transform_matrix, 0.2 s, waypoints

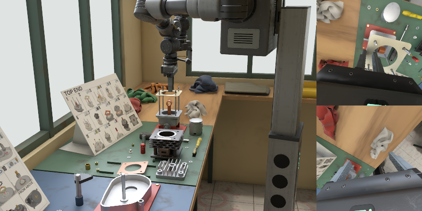R 490 -311 1089, 0 0 -100, -50 -86 0, 110. L 435 -54 1011, 1 -4 -100, -21 98 -4, 18. Base. Camera -261 1545 1435, 41 -87 -28, -90 -43 -1
right matrix: 0.865 -0.502 0.000 0.490 -0.502 -0.865 -0.004 -0.311 0.002 0.004 -1.000 1.089; gripper: 0.110
left matrix: -0.977 -0.212 0.008 0.435 -0.212 0.976 -0.040 -0.054 0.000 -0.041 -0.999 1.011; gripper: 0.018
base: 0.000 0.000 0.000

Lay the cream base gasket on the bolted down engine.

right matrix: 0.865 -0.502 0.000 0.490 -0.502 -0.865 -0.004 -0.311 0.002 0.004 -1.000 1.088
left matrix: -0.977 -0.211 0.009 0.435 -0.211 0.977 -0.040 -0.054 -0.001 -0.041 -0.999 0.985; gripper: 0.016
